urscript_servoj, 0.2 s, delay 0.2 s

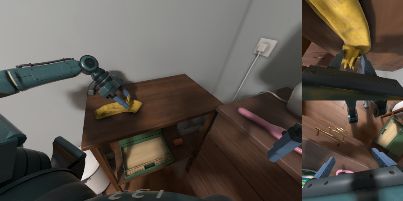R joints 103 53 -77 126 -69 104 -104, 332 -188 931, 0 0 -100, 0 100 0, 110. L joints 109 88 -111 109 123 -63 -58, 414 327 839, 22 -60 -77, 94 34 0, 50. Torso joints 234. Base. Head 29 39. Camera 105 41 1174, 68 37 -63, 48 -88 0
servoj([1.7967, 0.9264, -1.3383, 2.1988, -1.2095, 1.8167, -1.8078]) # right
rq_move(0) # right
servoj([1.8980, 1.5379, -1.9425, 1.8956, 2.1472, -1.1013, -1.0198]) # left
rq_move(139) # left
set_torso([0.234])
set_base([0.000, 0.000, 0.0000])
set_head([0.4977, 0.6803])

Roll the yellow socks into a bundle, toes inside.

servoj([1.9384, 1.6042, -1.8869, 1.9220, 2.1017, -1.1736, -0.9158]) # left
rq_move(46) # left
set_base([0.000, 0.000, -0.0002])
